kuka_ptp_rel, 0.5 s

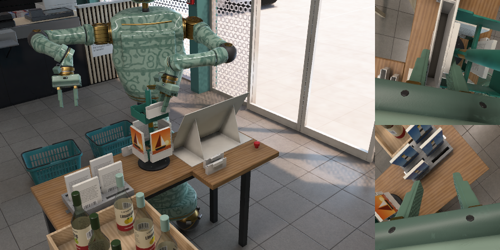R joints 105 68 -103 107 -127 77 21, 523 -362 1145, 47 0 -88, 1 -100 0, 49. L joints 80 28 -83 100 -130 82 -11, 487 26 1074, 21 -35 -91, -86 -51 -1, 26. Torso joints 440. Base. Camera 2026 -35 1772, -88 10 -46, 13 99 -3

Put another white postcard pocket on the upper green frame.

R: PTP_REL {A1 0.02, A2 0.04, A3 0.00, A4 0.06, A5 -0.02, A6 0.02, A7 0.02}
L: PTP_REL {A1 -3.21, A2 -0.20, A3 -1.22, A4 -0.88, A5 -2.07, A6 -3.04, A7 0.85}
L: GRIP(21.5)
